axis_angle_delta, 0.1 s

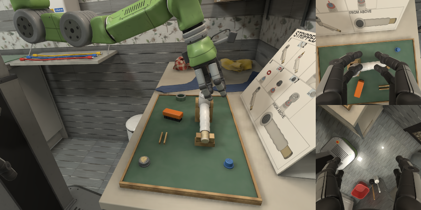R 404 -212 137, 11 6 -99, 76 -65 5, 126, tips 18 -74 147, 18 74 147, -18 74 147, -18 -74 147. L 640 246 146, 38 4 -92, 10 -99 0, 29, tips 18 22 146, 18 -22 147, -18 -22 147, -18 23 146. Base. Camera 686 -239 360, -38 80 -47, 92 39 -7

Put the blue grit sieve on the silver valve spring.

right position: 0.0 0.0 0.0; rotation: 0.90 0.43 0.06 0.1
left position: 2.2 -4.1 -1.5; rotation: 0.00 0.02 -1.00 4.5; gripper: 2.9; thumb: 0.0 0.0 0.0; index: 0.0 0.0 0.0; middle: 0.0 0.0 0.0; ring: 0.0 0.0 0.0
base: 0.0 0.0 0.0
